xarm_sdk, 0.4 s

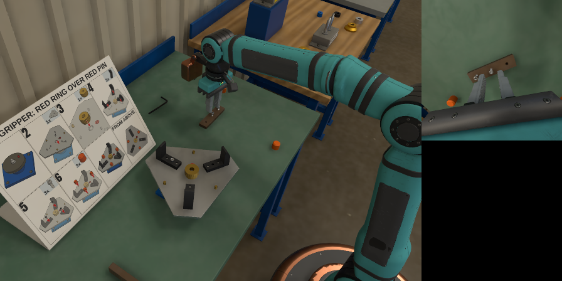R 712 133 52, -1 0 -100, -21 98 0, 26. Base. Camera 4 715 832, 54 -45 -72, -57 -82 8
arm.set_servo_cartesian([712.5, 132.8, 52.3, 179.8, -0.4, -167.8])
arm.set_gripper_position(201)
base.move(0.0, 0.0, 0.0)

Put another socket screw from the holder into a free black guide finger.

arm.set_servo_cartesian([712.0, 132.3, 44.7, 179.9, -0.4, -168.1])
base.move(-0.1, -0.2, 0.0)
